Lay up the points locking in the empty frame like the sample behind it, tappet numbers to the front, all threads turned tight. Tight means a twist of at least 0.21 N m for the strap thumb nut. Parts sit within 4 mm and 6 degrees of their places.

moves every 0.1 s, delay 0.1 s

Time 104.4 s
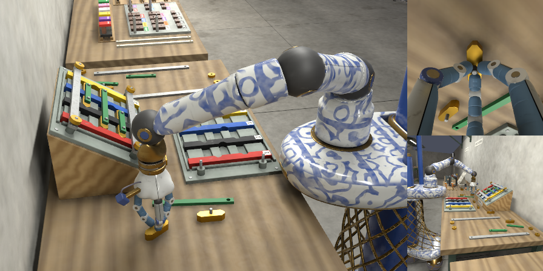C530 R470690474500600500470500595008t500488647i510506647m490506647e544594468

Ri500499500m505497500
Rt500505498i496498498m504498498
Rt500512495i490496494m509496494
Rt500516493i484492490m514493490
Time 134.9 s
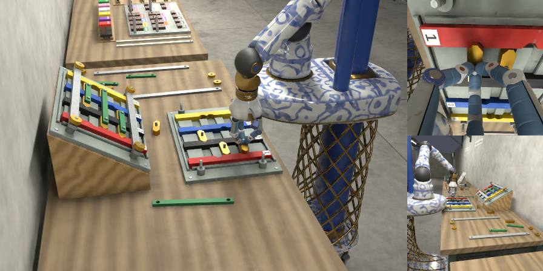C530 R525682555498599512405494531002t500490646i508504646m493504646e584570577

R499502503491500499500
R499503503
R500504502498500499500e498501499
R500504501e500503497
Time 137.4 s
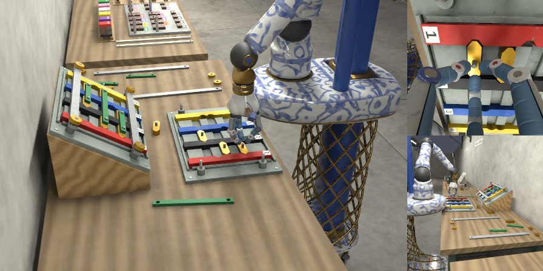C530 R525683557500600500405500531014t500485647i513507647m487507646e579565581

R493488509500495501500t500497500i503502500m497502500
R484481521500489501500
R474477533500483500500
R466483541500478500500
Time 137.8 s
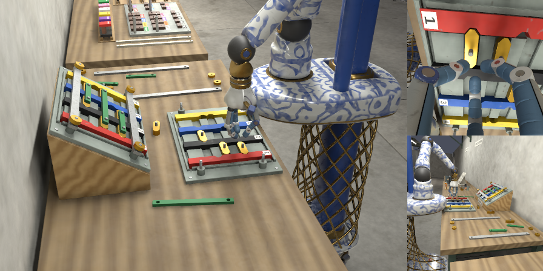C530 R520677563500600500402500519019t500482647i515509647m485509646e575558588

R461493545500475500500e467488515
R458498544500474500500e464494512
R457499543500474501500e463497511
R456499542500474501500
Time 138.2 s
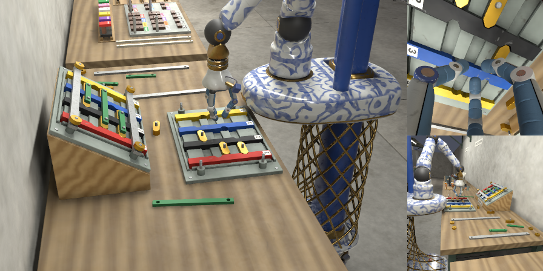C530 R503674582501600500402500482020t500482647i516509647m484509646e559555594

R456500540500474501500
R454500538500474501500
R453500537500474501500
R452500535500474501500
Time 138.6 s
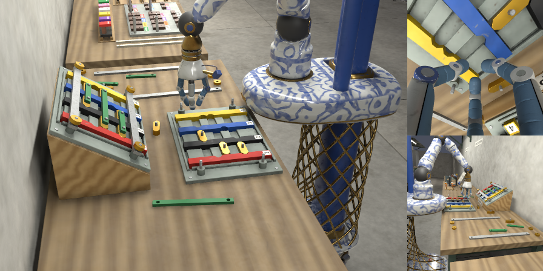C530 R484674600500600500416500446020t500482647i516509647m484509646e542556600

R450499533500475501500
R449499532500475501500e462516512
R448500531499474501500e462518513
R447500529499474501500
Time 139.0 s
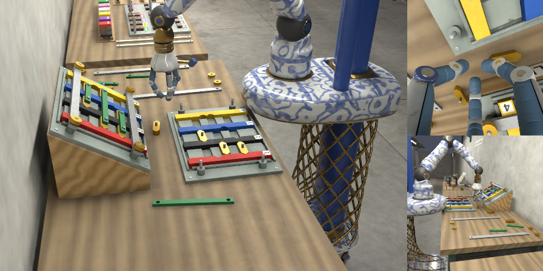C530 R462673614501600500442501418020t500482647i516509647m484509646e525563606

R447502527500475502500
R450512524500477502500
R456520519499480501500
R470520512499486501500
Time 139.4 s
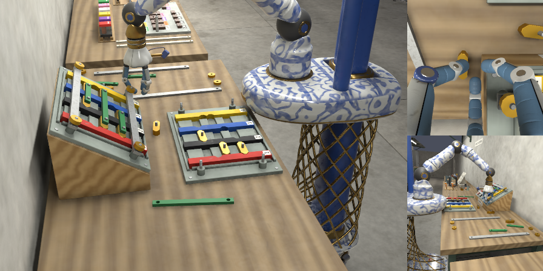C530 R443676625501600500471501404020t500482647i516509647m484509646e512572612

R485514506500492502500
R495507501
hold
hold
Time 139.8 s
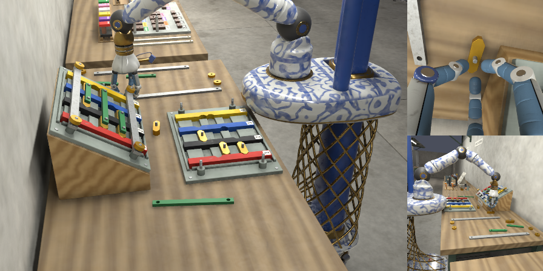C530 R434682628500600500485500401020t500482647i516509647m484509646e504580616

hold
R500499500
hold
R500503500t500502500i499499500m501499500
R501509499500499500500t500506498i494497498m505497498
